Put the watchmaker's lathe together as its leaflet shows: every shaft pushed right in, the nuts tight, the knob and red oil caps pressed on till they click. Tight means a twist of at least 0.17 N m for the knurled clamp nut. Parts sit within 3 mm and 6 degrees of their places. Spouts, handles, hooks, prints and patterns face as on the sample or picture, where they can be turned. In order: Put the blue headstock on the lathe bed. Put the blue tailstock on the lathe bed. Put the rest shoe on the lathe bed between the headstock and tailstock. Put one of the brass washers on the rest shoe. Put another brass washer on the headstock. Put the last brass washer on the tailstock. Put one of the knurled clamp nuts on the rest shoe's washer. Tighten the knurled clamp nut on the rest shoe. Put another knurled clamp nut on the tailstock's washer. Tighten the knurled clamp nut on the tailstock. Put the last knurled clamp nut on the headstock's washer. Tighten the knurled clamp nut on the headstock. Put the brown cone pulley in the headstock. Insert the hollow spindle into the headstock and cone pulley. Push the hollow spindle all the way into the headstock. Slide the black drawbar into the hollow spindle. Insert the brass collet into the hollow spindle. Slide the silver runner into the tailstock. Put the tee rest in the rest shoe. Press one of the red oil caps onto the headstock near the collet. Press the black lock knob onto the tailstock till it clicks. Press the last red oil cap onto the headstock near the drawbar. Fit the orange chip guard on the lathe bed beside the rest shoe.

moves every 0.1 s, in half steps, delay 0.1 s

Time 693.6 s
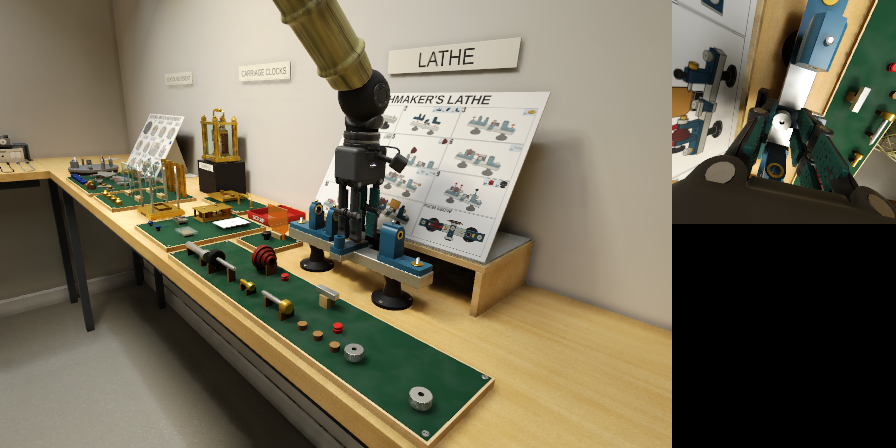C517 R512555421500600501427500431028e444419358

hold
hold
R500502500500502500500
R500500500500516500500e494502502
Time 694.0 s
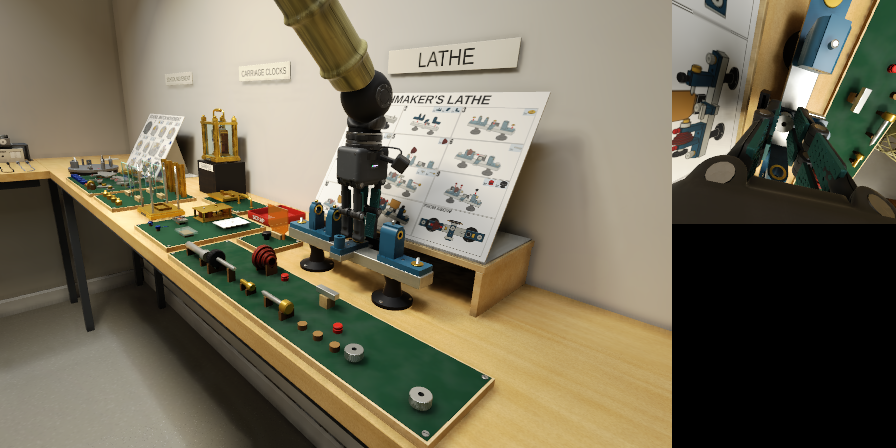C517 R512555421499600500427500431020e445420358

R500500500500532500500e489504506
R500500500499538498500e494502505
R500500500499538498500e500500500
R500500500500528500500
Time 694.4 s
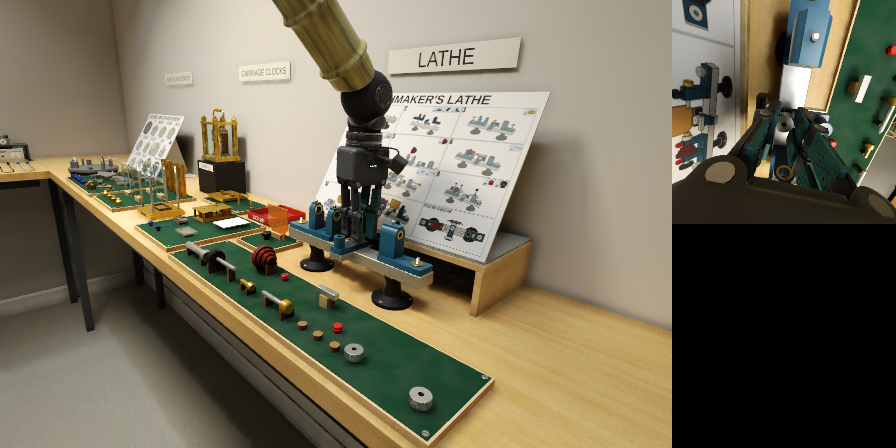C517 R512555421499600500416500446020e444420359

R500500500501518502500
R500500500500500500500
hold
hold
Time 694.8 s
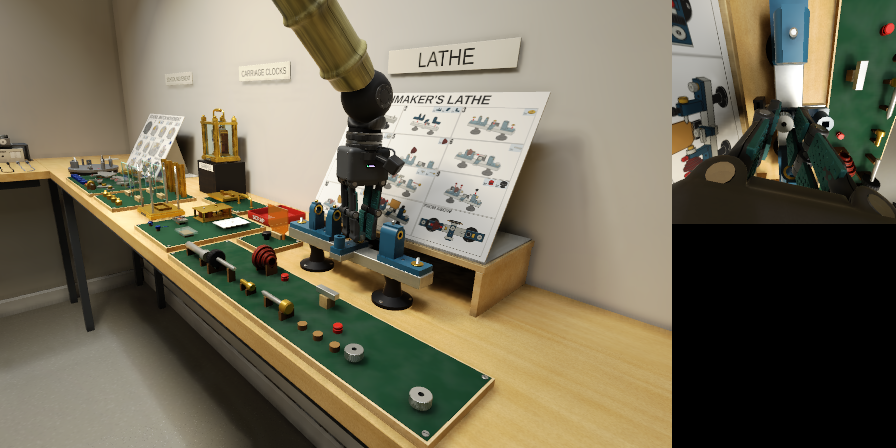C517 R512555421499600500410499456020e443421359

hold
hold
R500500500500500500500
R500500500500508500500
R500500500500516500510e503498498
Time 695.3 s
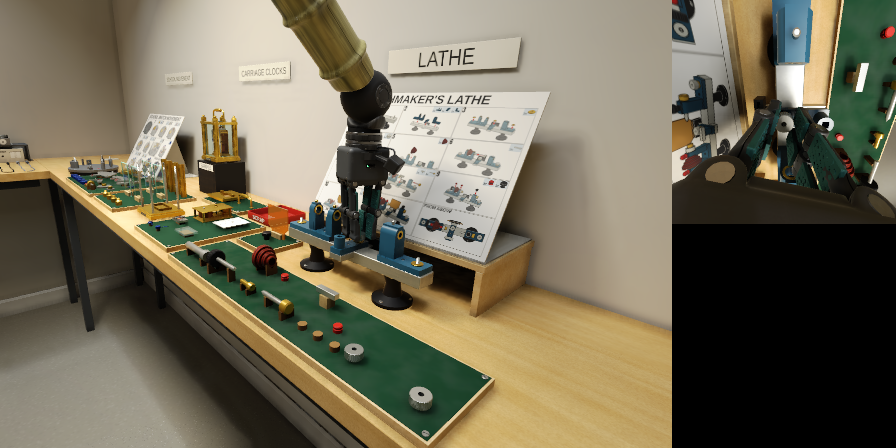C517 R512555421499600500410499456020e443421359

R500500500500514500500
R500500500500508500500
hold
R498496501
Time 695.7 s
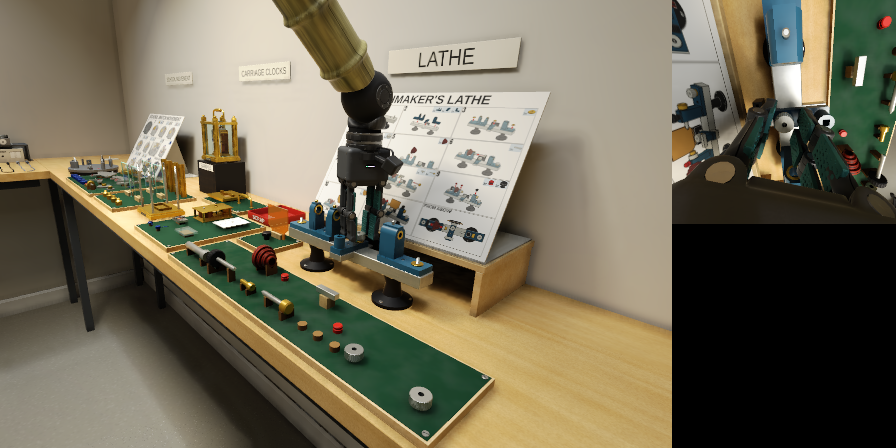C517 R512555421499600500407499463030e444421359

R499486498
R499474496500498500500e498484488
R502456480500494500500e498466476
R507440464500488500500e497450461
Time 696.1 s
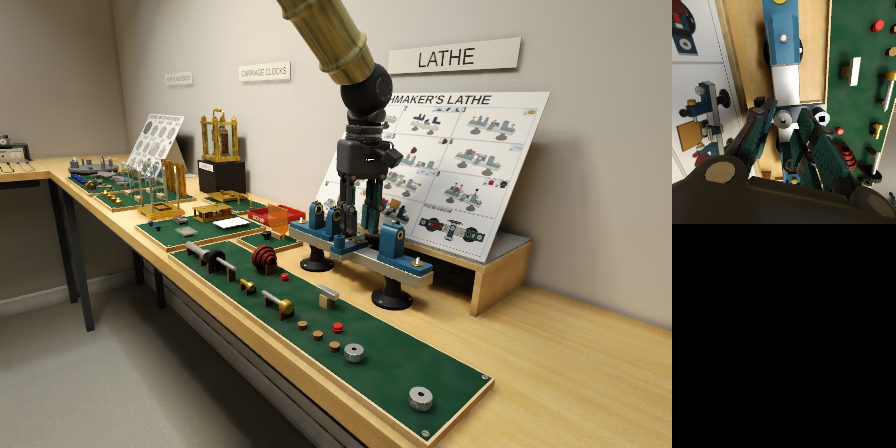C517 R512551420499600500407499462030e443419358

R509438447500484500500e501444453
R507452435500480500500e493452459
R511474430500478500500e491462469
R513496426498476501504e498474476
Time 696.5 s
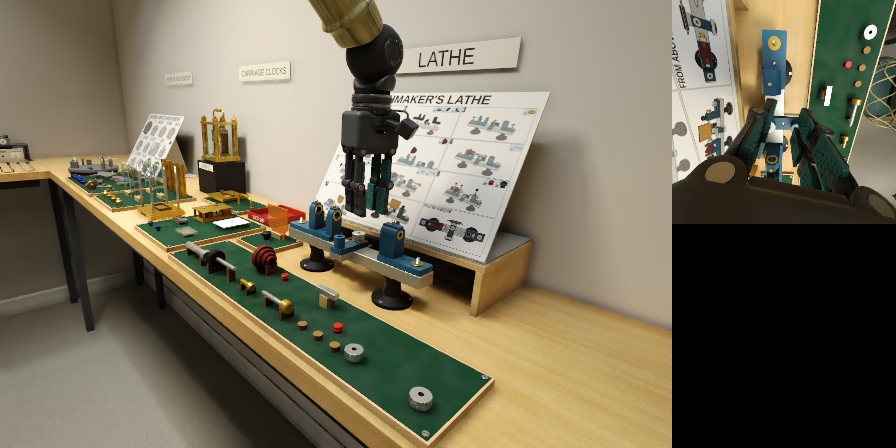C517 R514539408500600501413500450030e442407349

R515518416498474501500e505484481
R516532408500472500500e510488484
R515540403500470500500e514494486
R515542403500470500500e520498487
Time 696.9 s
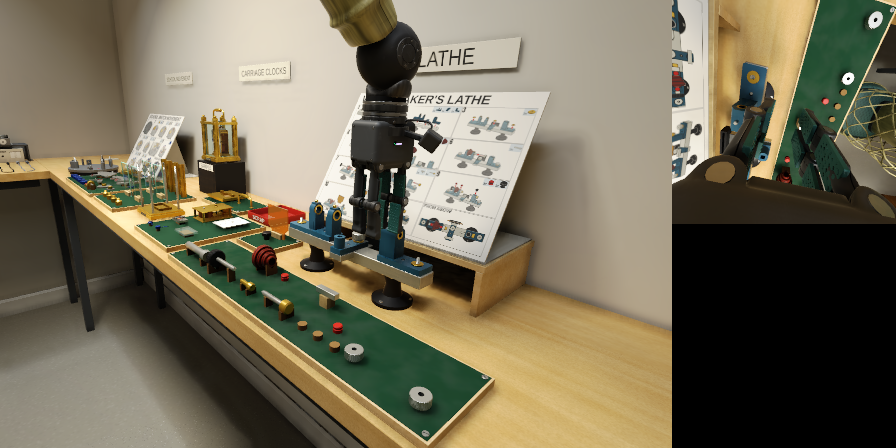C517 R517544389500600501425500433034e443403344

R515544403499470498500e527498486
R515542403499470498500e532500485
R515542403500470500500e534504485
R515542403498468501500e532510489
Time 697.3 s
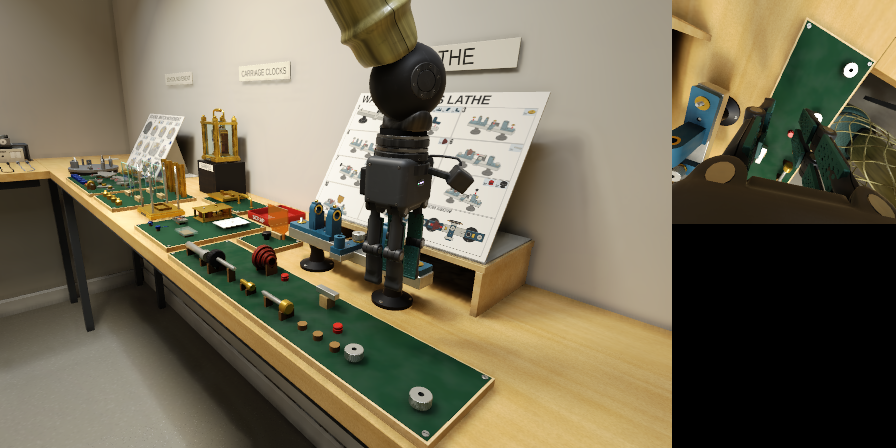C517 R520554367500600501443501418034e449402340

R516542405499470498500e539508484
R513540410499472498500e540510486
R512532422500476500500e531512493
R510526438500480500500e529510492
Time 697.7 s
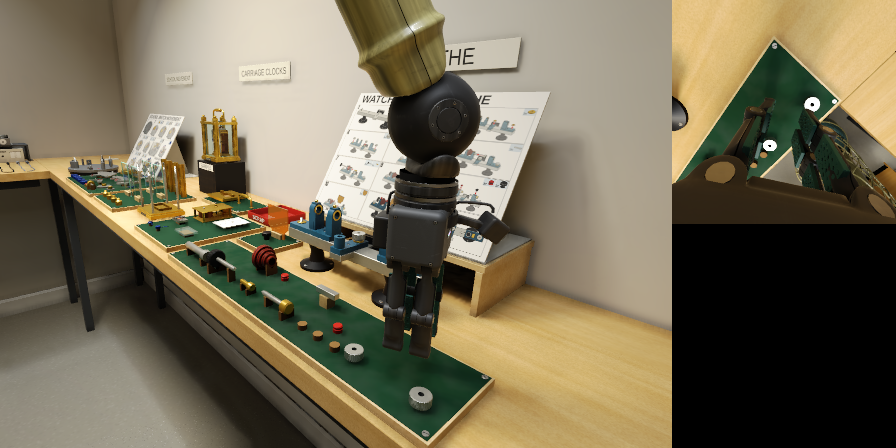C517 R524563347500600501462501407034e458404336

R504518461499486498500e526504484
R503510475497492500500
R502506486500496500500
R501502494500498500500
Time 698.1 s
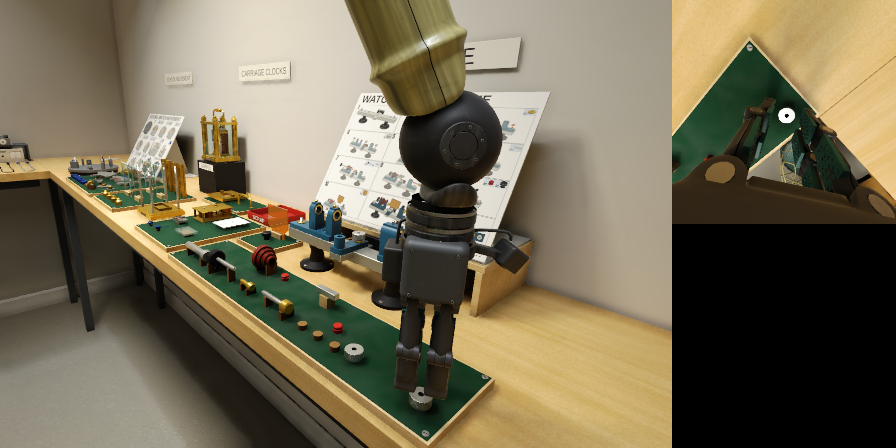C517 R525567338500600501471500404034e464405333

R500500497
hold
hold
hold
hold
